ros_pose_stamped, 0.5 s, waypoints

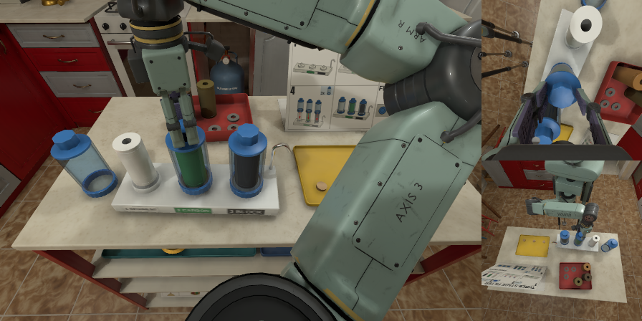R 520 191 213, 0 0 -100, 86 51 0, 50. Base. Head 13 48. Camera 232 17 472, 65 15 -74, 22 -98 0
pose: {position: {x: 0.5198, y: 0.1911, z: 0.2126}, orientation: {x: 0.495, y: 0.869, z: 0.001, w: 0.002}}
gripper: {position: 0.0504}
base: {forward: 0.0000, left: 0.0000, turn_left: 0.000}
head: {pan: 0.221, tilt: 0.838}

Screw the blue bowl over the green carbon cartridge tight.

pose: {position: {x: 0.5200, y: 0.1911, z: 0.2121}, orientation: {x: 0.003, y: 1.000, z: 0.003, w: 0.000}}
head: {pan: 0.218, tilt: 0.836}
